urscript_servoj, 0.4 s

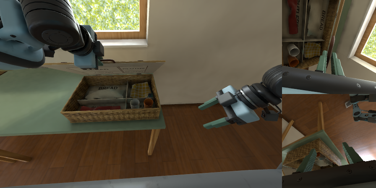R joints 107 83 -72 135 108 -71 -24, 366 -260 215, 12 46 -88, -97 26 1, 72. L joints 132 38 -82 115 66 -91 -14, 551 142 356, 70 1 -72, 72 0 70, 13. Torso joints 422. Base. Head -3 46. Camera 187 -4 531, 70 -4 -72, -5 -100 0
servoj([1.8661, 1.4414, -1.2616, 2.3488, 1.8781, -1.2475, -0.4175]) # right
rq_move(88) # right
servoj([2.2965, 0.6574, -1.4276, 2.0124, 1.1582, -1.5959, -0.2451]) # left
rq_move(225) # left
set_torso([0.422])
set_base([0.000, 0.000, 0.0000])
set_head([-0.0515, 0.7969])

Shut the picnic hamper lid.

servoj([2.2485, 0.6886, -1.4456, 2.1475, 1.1172, -1.6156, -0.1446]) # left
rq_move(226) # left
set_head([-0.0497, 0.7950])
